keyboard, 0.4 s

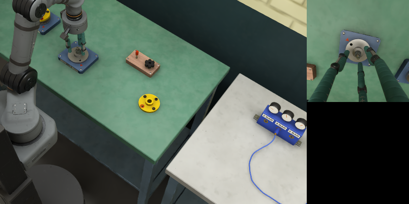R -213 1328 1139, 0 100 -1, -94 -1 -33, 54. Base. Camera 1401, 8 83 55, 100 -9 0

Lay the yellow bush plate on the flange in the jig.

> d22 r41 s14 i4 e5 l2
